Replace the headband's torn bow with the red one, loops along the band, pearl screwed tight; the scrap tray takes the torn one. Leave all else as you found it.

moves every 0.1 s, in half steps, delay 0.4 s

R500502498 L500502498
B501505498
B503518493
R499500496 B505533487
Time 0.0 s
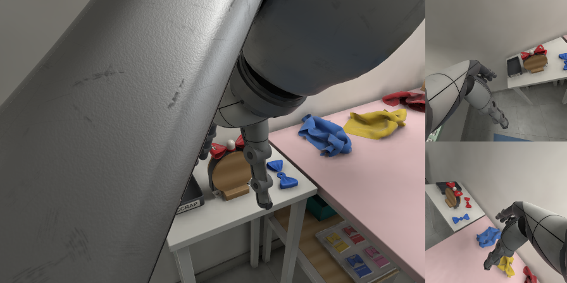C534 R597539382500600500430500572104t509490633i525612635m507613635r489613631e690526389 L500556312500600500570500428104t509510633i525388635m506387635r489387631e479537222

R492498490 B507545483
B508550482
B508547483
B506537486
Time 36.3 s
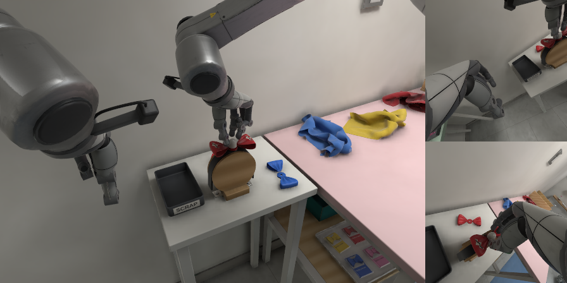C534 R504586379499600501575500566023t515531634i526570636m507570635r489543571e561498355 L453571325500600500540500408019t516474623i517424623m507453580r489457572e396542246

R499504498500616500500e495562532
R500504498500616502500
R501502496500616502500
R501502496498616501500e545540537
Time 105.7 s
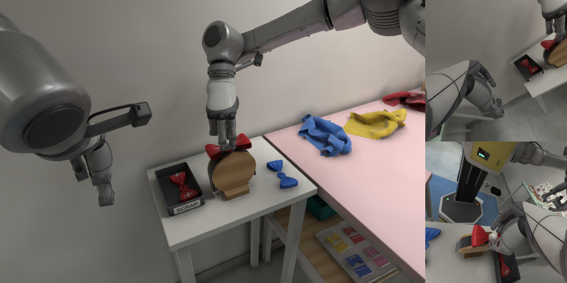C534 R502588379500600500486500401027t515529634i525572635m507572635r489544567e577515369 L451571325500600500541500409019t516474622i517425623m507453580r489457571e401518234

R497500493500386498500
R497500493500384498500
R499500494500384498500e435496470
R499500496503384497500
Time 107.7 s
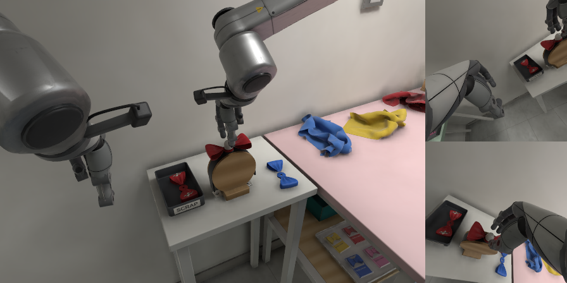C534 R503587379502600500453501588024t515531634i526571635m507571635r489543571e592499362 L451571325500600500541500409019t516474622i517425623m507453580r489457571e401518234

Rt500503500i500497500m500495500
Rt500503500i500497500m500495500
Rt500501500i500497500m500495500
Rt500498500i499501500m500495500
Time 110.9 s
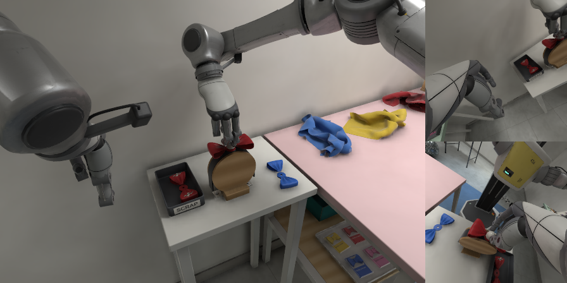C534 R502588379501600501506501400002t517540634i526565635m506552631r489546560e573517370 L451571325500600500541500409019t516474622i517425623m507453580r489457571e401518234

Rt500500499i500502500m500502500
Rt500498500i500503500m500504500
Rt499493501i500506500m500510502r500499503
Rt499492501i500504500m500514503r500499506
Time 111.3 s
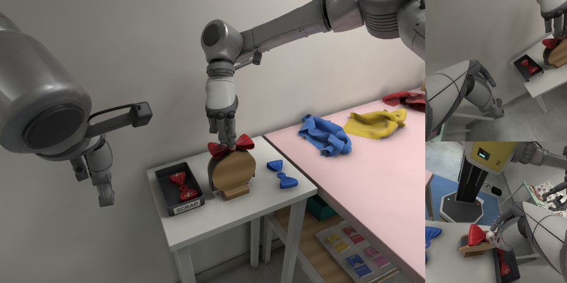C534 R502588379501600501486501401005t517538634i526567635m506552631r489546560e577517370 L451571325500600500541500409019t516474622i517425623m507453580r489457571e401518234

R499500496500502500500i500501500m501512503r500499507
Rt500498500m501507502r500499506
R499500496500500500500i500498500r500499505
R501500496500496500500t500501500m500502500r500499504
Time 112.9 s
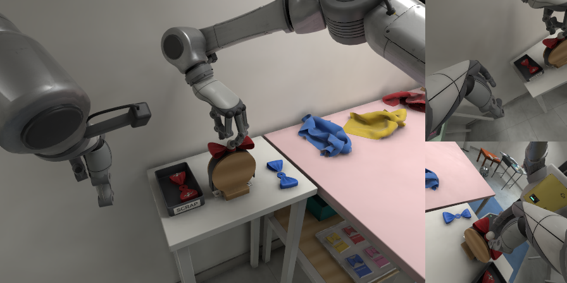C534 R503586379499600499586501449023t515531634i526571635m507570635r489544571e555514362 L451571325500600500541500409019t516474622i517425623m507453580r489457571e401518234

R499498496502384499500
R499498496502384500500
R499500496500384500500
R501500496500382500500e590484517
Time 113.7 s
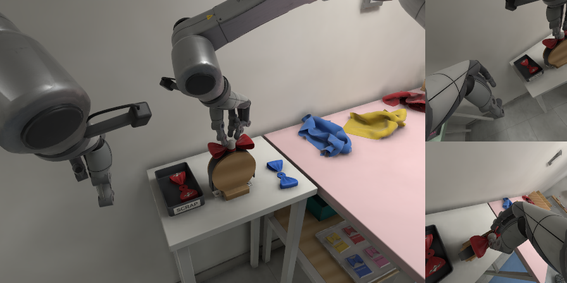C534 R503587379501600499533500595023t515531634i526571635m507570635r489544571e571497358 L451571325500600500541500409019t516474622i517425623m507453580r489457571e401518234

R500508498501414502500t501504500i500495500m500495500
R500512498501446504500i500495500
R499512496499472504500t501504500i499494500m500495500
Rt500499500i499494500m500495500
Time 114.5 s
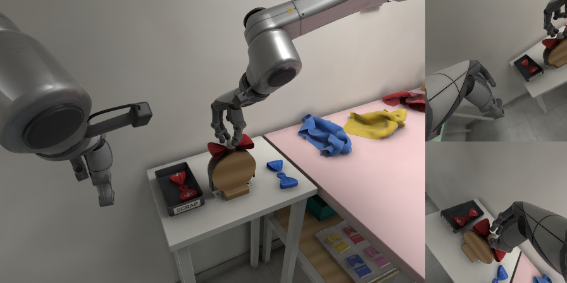C534 R503588379500600501432500573013t516534634i525563636m507564635r489543571e600504365 L451571325500600500541500409019t516474622i517425623m507453580r489457571e401518234

Rt501509498i499498498m499497498r500500499
Rt501509498i499498498m499495498r500500497
R499502496500508498500t501510498i499496499m500495498
R499502496500544498500t500509498i499496499m500494498r500500497
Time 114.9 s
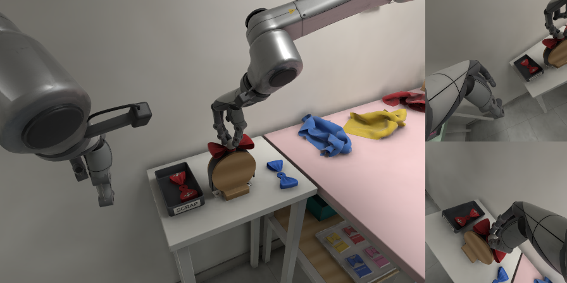C534 R503588379500600500432500573011t516532634i526558636m507562636r489544571e600504365 L451571325500600500541500409019t516474622i517425623m507453580r489457571e401518234

R499502496500586500500t500510498r500500497e423478488
R497504495500608500500t500511497i499495498m499492497r500500497
R497504495500612498500t500513496m499491496r500501497e391490484
R499504498500614498500t500514496i499494498r500501497
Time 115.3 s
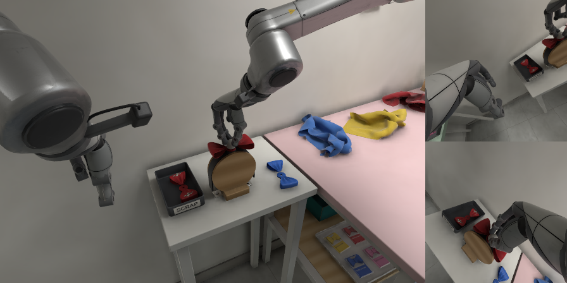C534 R503588379500600500441500581008t516535634i525557635m507562635r489544568e597502364 L451571325500600500541500409019t516474622i517425623m507453580r489457571e401518234

R501504496502614499500t500514496i499495498m500490496r500501497
R501504496500612498500t500514495m500489495r500501497
R499504496500612498500t500514495e422540500
R499504494500612498500t500514496m499488495r500501498
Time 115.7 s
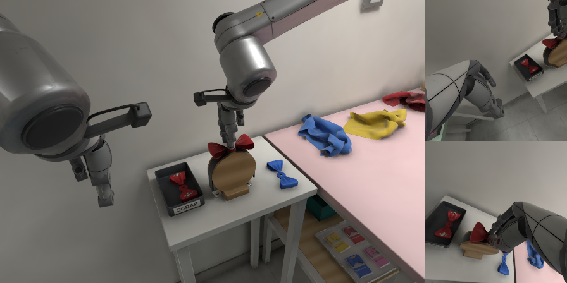C534 R503588380499600499516501599007t516536634i525556635m506562636r489544564e575498360 L451571325500600500541500409019t516474622i517425623m507453580r489457571e401518234

R499504494500612498500t500514496r500501499
R499504494500614500500t500513496m499487494
R499506494500612500500t500513496e475562521
R500506492500612502500t499513496
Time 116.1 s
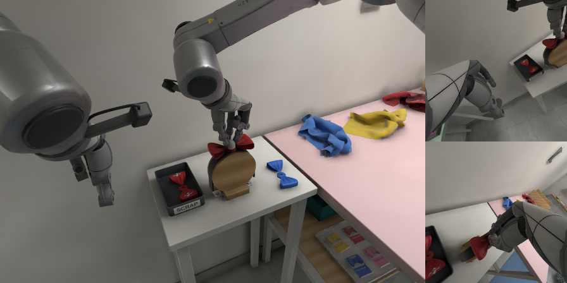C534 R503588380500600501582500557006t516537633i526555634m507562636r489546561e559503358 L451571325500600500541500409019t516474622i517425623m507453580r489457571e401518234

R498504491500612502500t499513496
R499506494498612501500t499513496
R499506494498612501500t499513496i499497499e533546535
R499506496500612502500t499513496
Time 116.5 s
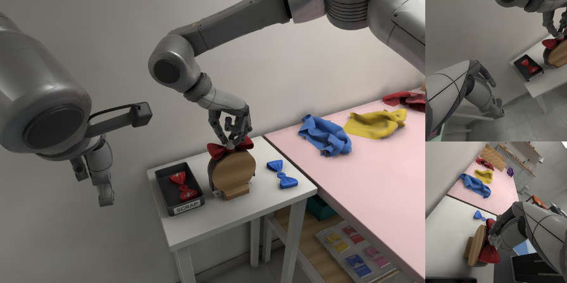C534 R503588379501600501599499490005t516537634i525555634m507562636r489546560e554512361 L451571325500600500541500409019t516474622i517425623m507453580r489457571e401518234

R499506496500612502500t499513496i499498500
R499506496500614502500t499513496m499487493
R499506498500606502500t499509497m499490495e581506521
R499504498498568501500t500503499i500499499m500496498
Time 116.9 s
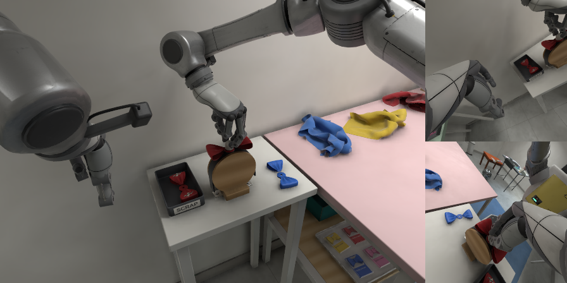C534 R503588379501600501562500421005t516537634i525554634m507562636r489546560e562518367 L451571325500600500541500409019t516474622i517425623m507453580r489457571e401518234

R499504498498528501500t500499500i500500499m501500500
R499506498i500501500m500501500
Rt500499500i500501500m500501500
Rt500499500i500502500m500501500
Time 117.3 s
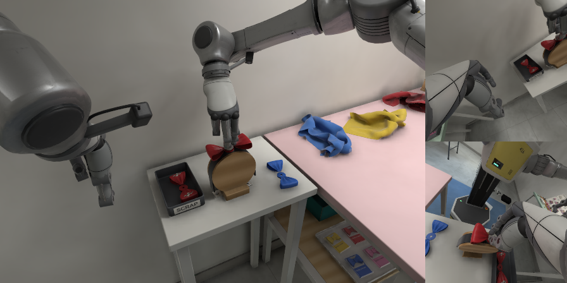C534 R503588378501600501491501400005t516538633i525555635m506562636r489546560e577517370 L451571325500600500541500409019t516474622i517425623m507453580r489457571e401518234

Rt500497500i500504500m500503500
Rt499493500i501511500m500508499r500499503
Rt499492500i501516500m500509498r500498506
Rt499496500i500512501m500505499r500497507
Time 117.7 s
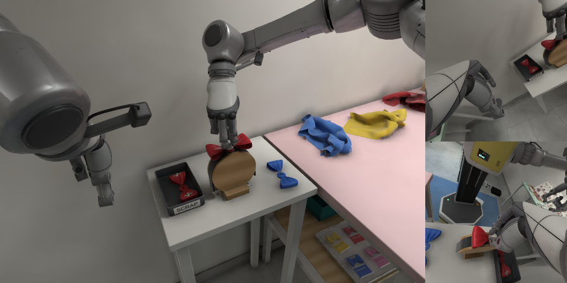C534 R503588378501600500486500401008t516535634i525556634m507564637r489546560e578517370 L451571325500600500541500409019t516474622i517425623m507453580r489457571e401518234

R499498496500498500500t500500501i500505501m499500500r500498507
R499492498500484500500t500502501m500498501
R498486500502466500500t500502500m500498500r500500503
R499490498502432500500
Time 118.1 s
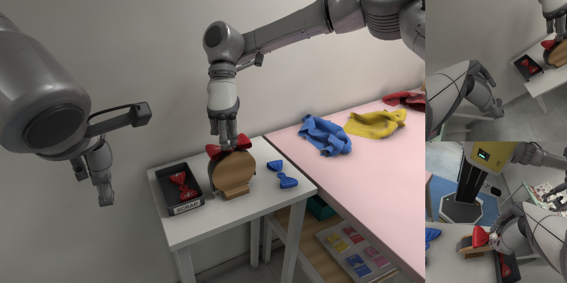C534 R503588379501600500486500401026t515528634i526569634m507572635r489544564e578517370 L451571325500600500541500409019t516474622i517425623m507453580r489457571e401518234

R499498496500402498500
R497502495500388498500e404520479
R497500495500384498500r500500501
R501500494501384496500
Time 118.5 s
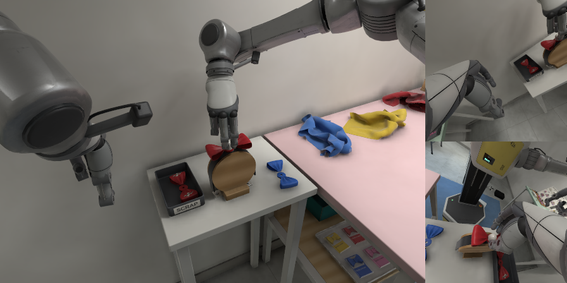C534 R503586379499600501512501401024t515530634i526571635m507571635r489543571e572518369 L451571325500600500541500409019t516474622i517425623m507453580r489457571e401518234

R501500494503382497500
R499500496503382497500e470470472
R499500496502384499500
R499500496500384498500
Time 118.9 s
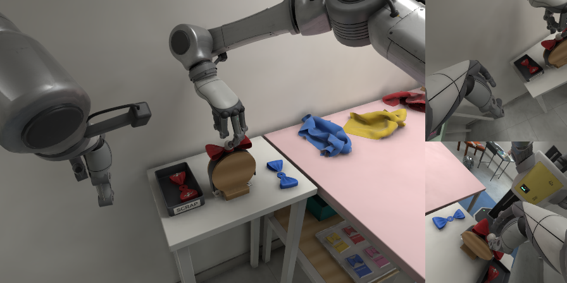C534 R503586379499600499580500440024t515530634i526571635m507571635r489543571e557517364 L451571325500600500541500409019t516474622i517425623m507453580r489457571e401518234

R500500498500384498500e525462490
R500500498502384499500
R501500496502384499500
R499498496502384500500
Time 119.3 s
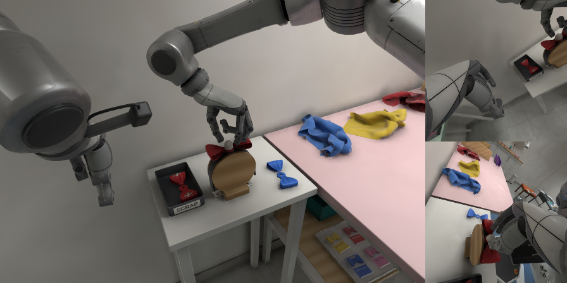C534 R503586379500600499598500519024t515530634i526571635m507571635r489543572e556508359 L451571325500600500541500409019t516474622i517425623m507453580r489457571e401518234

R499500496500384500500e590484517
R499500496500384500500
R499500496500382500500
R501500496500384502500
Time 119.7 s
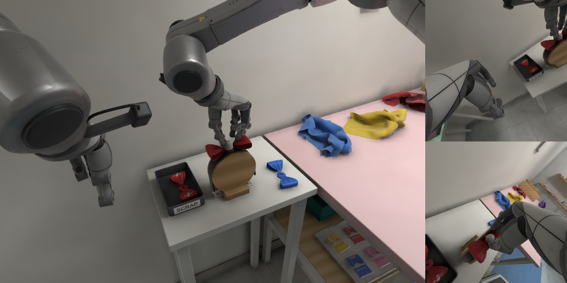C534 R503586379501600500551500586024t515530634i526571635m507571635r489543572e567499358 L451571325500600500541500409019t516474622i517425623m507453580r489457571e401518234

R501500496500390502500t500501500i500499500m500498500e620542531
R501508496500414502500t501504500i500496500m500495500
R499514498500444502500
R499512498499474504500t501504500i500496500m500495500
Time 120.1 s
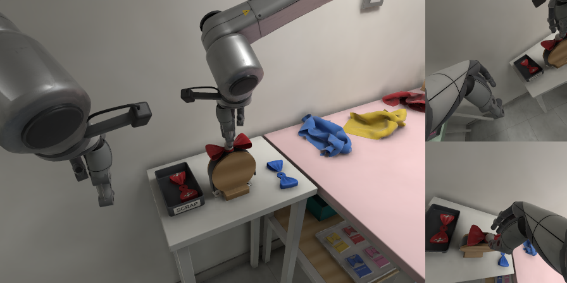C534 R503586379502600500471500596024t515530634i526571635m507571635r489543572e588499362 L451571325500600500541500409019t516474622i517425623m507453580r489457571e401518234

Rt500503500i500496500m500495500
R499502496500498502500t500503500i500496500m500495500
Rt500503500i500496500m500495500
Rt500499500i499500500m500495500
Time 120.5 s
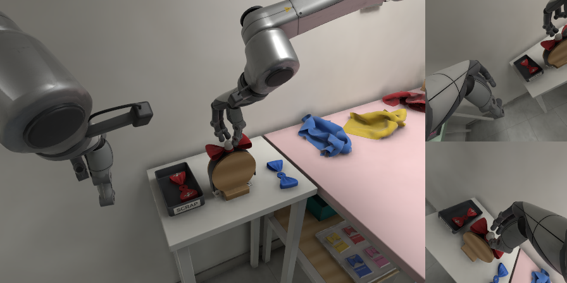C534 R503588379501600501433500574016t516534634i526567635m507566635r489543572e599505365 L451571325500600500541500409019t516474622i517425623m507453580r489457571e401518234

Rm500495500
Rt500503499i499498499m500499499
Rt501509498i500495499m500498498r500501498
Rt501508498r500500497
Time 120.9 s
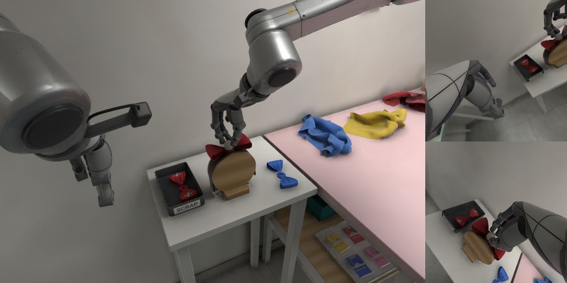C534 R503588379500600501432500573010t516536634i526564636m507560636r489543572e600505365 L451571325500600500541500409019t516474622i517425623m507453580r489457571e401518234

R499502496500508500500t500507499r500500497
R499502494500544500500t500507498i499495498m500497498r500500497
R499502494500586498500t501509497i498494498r500500497e423474488
R497502493500608498500t501510497i498493498m499497499r500500497
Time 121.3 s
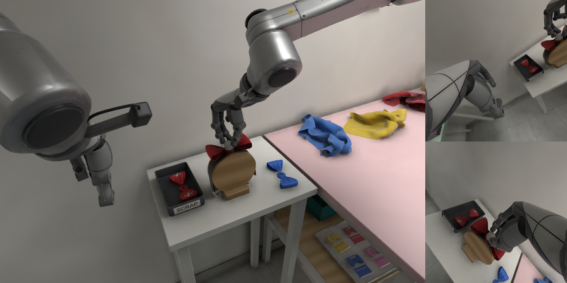C534 R503588379500600500432500573008t516537634i526564635m507558635r489544570e600505365 L451571325500600500541500409019t516474622i517425623m507453580r489457571e401518234

R497502493500612498500t501512496i498492497r500501497
R499502494502612499500t501513496i498491497r500501497e395502485
R499502496502614499500t501514496i498490497m500498499r500501497
R499502496500614498500t501514496r500501497
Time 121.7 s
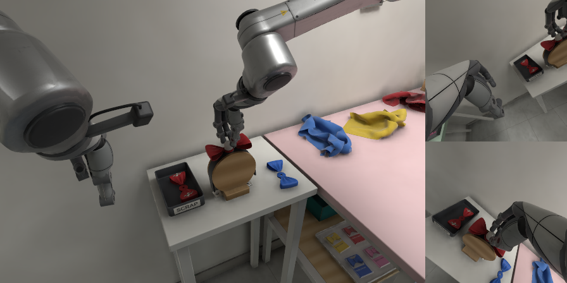C534 R503588379500600500476500597006t516538634i526564636m507556634r489543566e587500362 L451571325500600500541500409019t516474622i517425623m507453580r489457571e401518234

R499504498500612498500t501515495m500498499
R499504498500614498500t501513496r500501498e431546504
R499504498500614498500t500507498i499495498m500502501r500501500
R498504500500612498500t500506498r500500502
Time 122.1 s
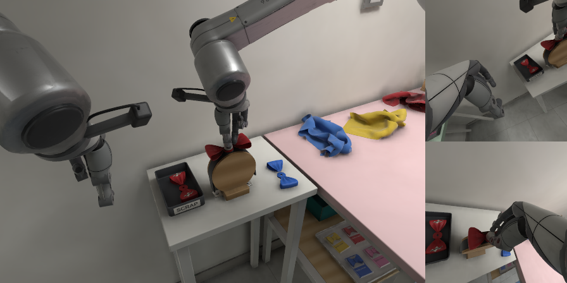C534 R503588378499600500544500590004t517538634i526563635m506554633r489545563e566501359 L451571325500600500541500409019t516474622i517425623m507453580r489457571e401518234

R500506500500612500500t500505498r500499503
R500506500500614500500t500506499i499496499r500499503
R500506500500614500500t500506498r500499502e502560527
R500506502500612500500t500506498i500497499r500500502
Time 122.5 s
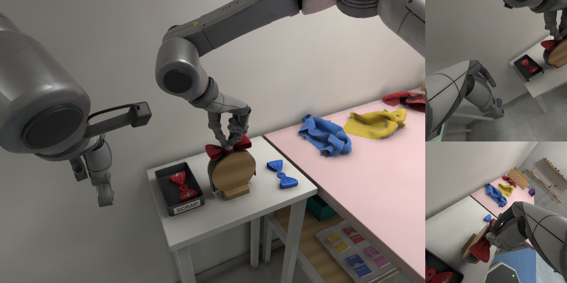C534 R502588378500600500595500530004t517538634i525562635m506554633r489546561e555509359 L451571325500600500541500409019t516474622i517425623m507453580r489457571e401518234

R501506502500612500500t500506498
R501508502500612502500t499505499r500500501
R504506501500612502500t499504499i499495498e566526534
R502506500500614502500t499504499
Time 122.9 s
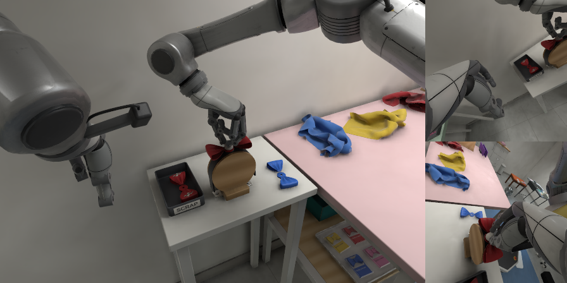C534 R502588378500600501588500452004t517538634i525562635m506555633r489545564e556518364 L451571325500600500541500409019t516474622i517425623m507453580r489457571e401518234

R502506500500606502500t499503499i499496499
R502506499498570501500t500501500i500499500
R502506499498528501500t500499500i500501500
Ri500501500m500501500
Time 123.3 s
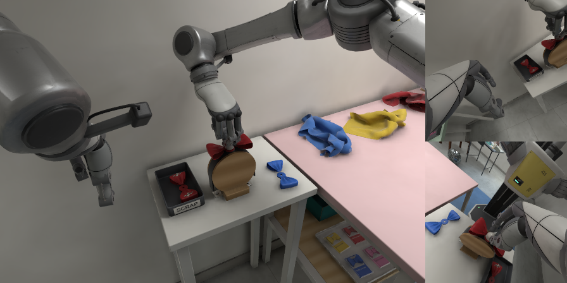C534 R502588379501600501517501401004t517539633i526562635m506555634r489545566e569520370 L451571325500600500541500409019t516474622i517425623m507453580r489457571e401518234

Rt500499500i500502500m500502500
R501504496t500499500m500502500
Rt500498500i500503500m500504501
Rt499494500i500507500m500512501r500500502
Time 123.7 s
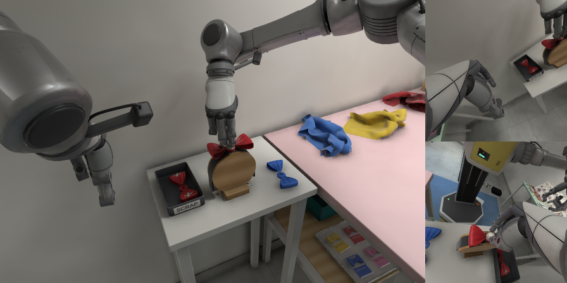C534 R502588379501600500486501401006t516537634i526564635m506555634r489545566e578519371 L451571325500600500541500409019t516474622i517425623m507453580r489457571e401518234

Rt499492500m500515501r500499503
Rt499495500i499503500m501510501r500499504
Rt500499500r500499503
Rr500500502
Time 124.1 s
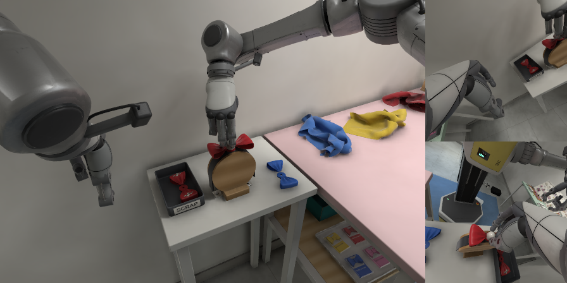C534 R502588379501600500486500401014t516534634i526568635m506561634r489545566e578519371 L451571325500600500541500409019t516474622i517425623m507453580r489457571e401518234

hold
Rr500500501
hold
R501500496500498500500
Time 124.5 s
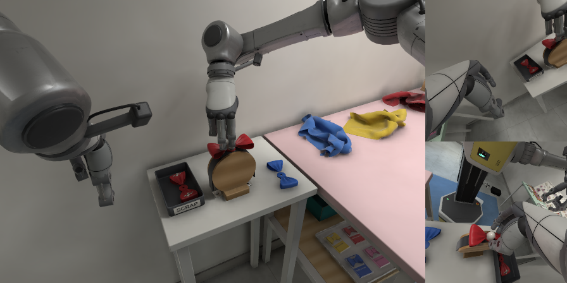C534 R502588379500600500486500401025t515530634i525571635m507571635r489544571e578519371 L451571325500600500541500409019t516474622i517425623m507453580r489457571e401518234

R503492495500484500500
R507486496500466500500
R505490495502432500500e436514493
R503498495502402499500e411518485
R497502495500386498500
R497502495501384496500
R499500496501384496500e433490470
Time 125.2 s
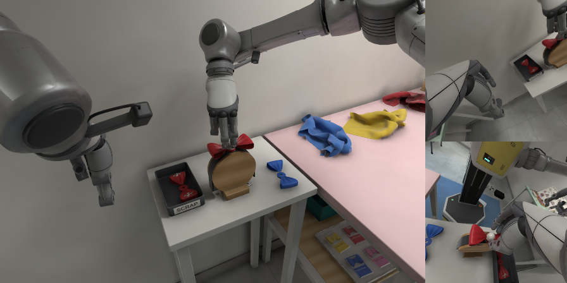C534 R503586379500600500503500400025t515530634i525571635m507571635r489543571e573519370 L451571325500600500541500409019t516474622i517425623m507453580r489457571e401518234

R501500494503384497500e447466465
R501500494502384499500e466452463
R499500496502384499500
R500498498501384496500
